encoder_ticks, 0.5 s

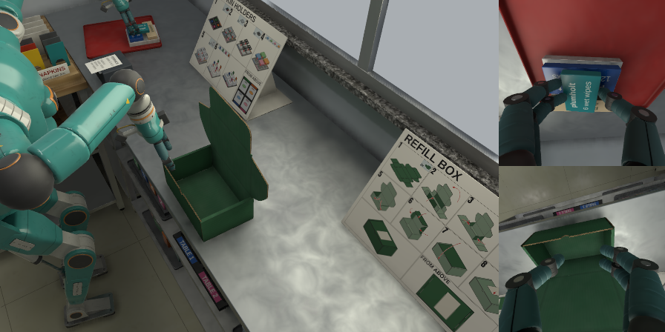R joints 151 107 -114 132 98 -78 -38, 417 -320 181, 23 1 -97, 0 100 1, 52, tips 0 -35 145, 12 35 146, -12 34 147. L joints 81 105 -76 79 113 -56 -104, 500 604 58, 26 -2 -96, 8 100 0, 50, tips 0 33 145, 12 -38 147, -12 -30 145. Torso joints 390. Base. Camera 318 -1120 948, 26 65 -72, 93 -38 0
3763,3264,749,3550,3160,1162,1619,52,0,-35,145,12,35,146,-12,34,147,2965,3245,1179,2949,3337,1409,864,50,0,33,145,12,-38,147,-12,-30,145,390,0,0,2048

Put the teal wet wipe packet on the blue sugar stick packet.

3763,3264,749,3550,3160,1161,1619,53,0,-35,145,12,35,147,-12,34,146,2965,3241,1178,2948,3333,1409,865,67,0,41,145,12,-41,147,-12,-45,147,390,0,0,2048
